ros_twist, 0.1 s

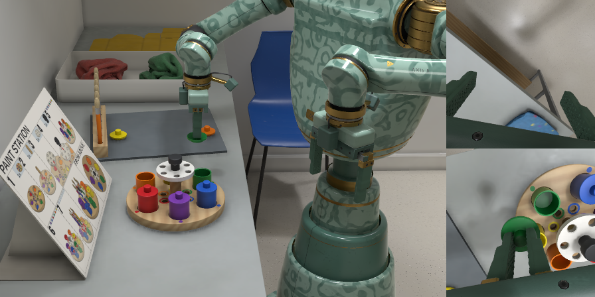R 396 -156 158, 1 -1 -100, 47 88 0, 16. L 410 370 272, 1 0 -100, 0 100 0, 110. Base. Camera 1136 1109 843, -49 -75 -45, -84 54 1

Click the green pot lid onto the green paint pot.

right_twist: {linear: {x: 0.048, y: 0.145, z: -0.101}, angular: {x: -0.02, y: 0.03, z: 0.09}}
right_gripper: {position: 0.009}
left_twist: {linear: {x: 0.000, y: 0.000, z: 0.000}, angular: {x: 0.00, y: 0.00, z: 0.00}}
left_gripper: {position: 0.110}
cmd_vel: {linear: {x: 0.000, y: 0.000}, angular: {z: 0.00}}
